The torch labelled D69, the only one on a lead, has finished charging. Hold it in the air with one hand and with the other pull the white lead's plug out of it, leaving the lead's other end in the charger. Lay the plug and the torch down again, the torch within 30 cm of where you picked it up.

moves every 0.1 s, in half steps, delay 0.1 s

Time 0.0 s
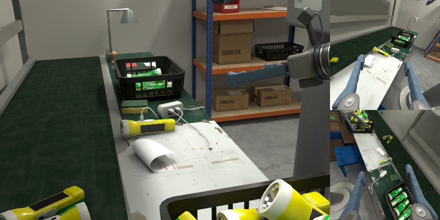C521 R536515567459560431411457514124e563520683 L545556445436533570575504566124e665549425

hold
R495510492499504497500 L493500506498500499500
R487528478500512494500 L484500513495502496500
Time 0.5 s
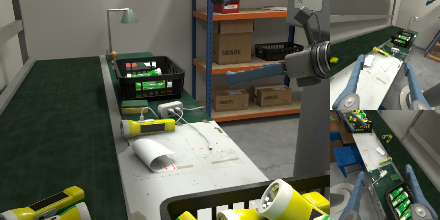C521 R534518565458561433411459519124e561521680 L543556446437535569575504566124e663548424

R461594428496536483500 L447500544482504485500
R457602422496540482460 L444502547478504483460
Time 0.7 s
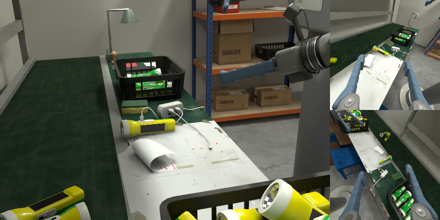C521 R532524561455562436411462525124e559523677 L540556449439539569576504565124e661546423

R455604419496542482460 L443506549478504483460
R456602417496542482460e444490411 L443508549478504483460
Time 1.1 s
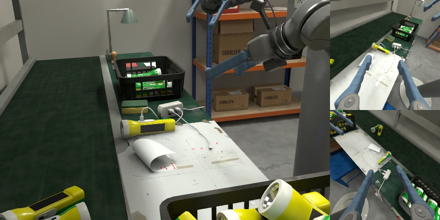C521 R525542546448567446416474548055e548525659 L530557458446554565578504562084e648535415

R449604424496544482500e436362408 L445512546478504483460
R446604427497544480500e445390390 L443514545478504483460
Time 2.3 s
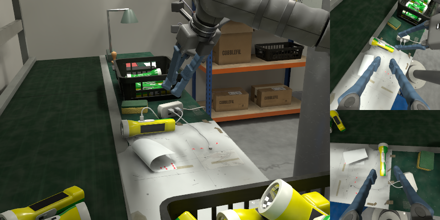C521 R499586510446582479460497592055e536507606 L505566479468583546584502555028e604534424

R466536466496518492500 L476512519
L488506510
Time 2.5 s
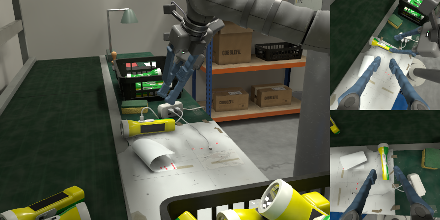C521 R495591506448583483467499594055e538511598 L502568481471586543584501554028e598534427

hold
hold
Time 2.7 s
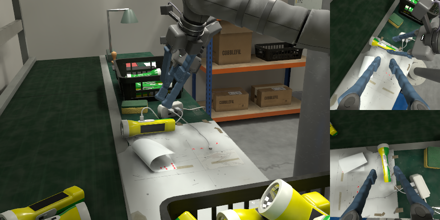C521 R494592505448584483469500595055e539513595 L501568481472587541584501554028e596533428

L499500502
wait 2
R491512497
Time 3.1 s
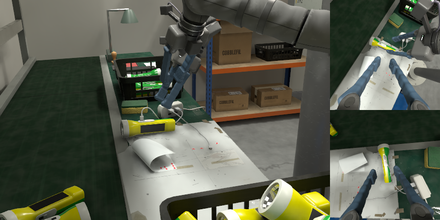C521 R494592505448584483469500595055e540513595 L501568482472587541584502554028e596533428

R475530493
R459554489
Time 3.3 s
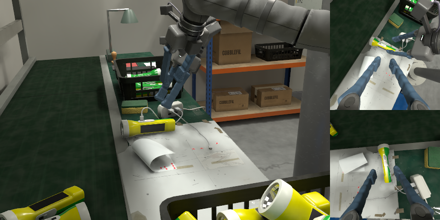C521 R493593505448584483469500595055e540515594 L501568482472587541584502554028e596533428

R449574487
R449582487
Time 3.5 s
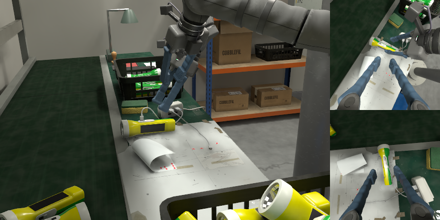C521 R491596504448584483469500595055e541516593 L501568482472587541584502554028e596533428

R455582488500500500500
R465568491
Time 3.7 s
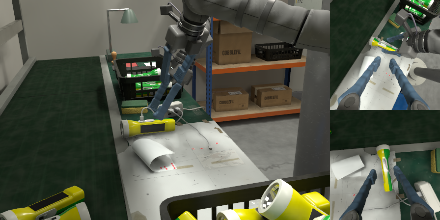C521 R486604502448584483469500595055e544524588 L501568482472587541584502554028e596533428

R475550493
R487532495
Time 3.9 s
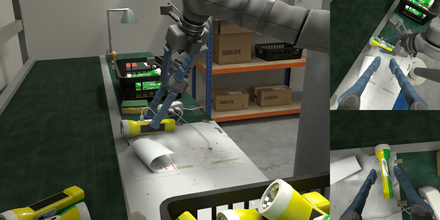C521 R483608502449584484469500595055e545526586 L501568482472587541584502554028e596533428

hold
R498508499
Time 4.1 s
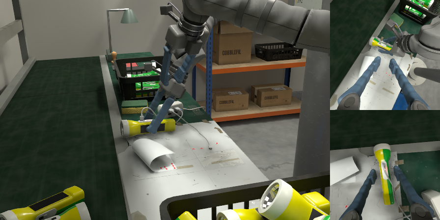C521 R482612501449584484469500595055e547528584 L501568482472587541584502554028e596533428

R497502501500500500460
R497500501500500500460
